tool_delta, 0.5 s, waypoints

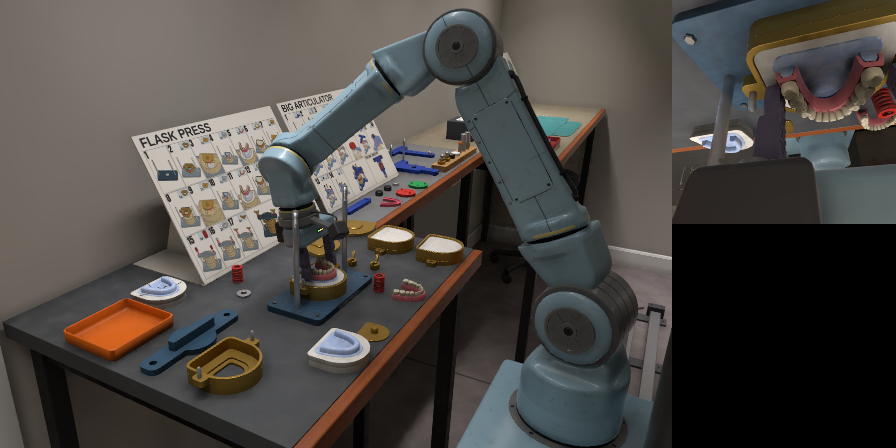R -46 428 899, 16 98 -9, 51 0 86, 68. Camera 483, 0 35 94, 100 0 0

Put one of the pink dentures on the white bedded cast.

R498498487499500500488
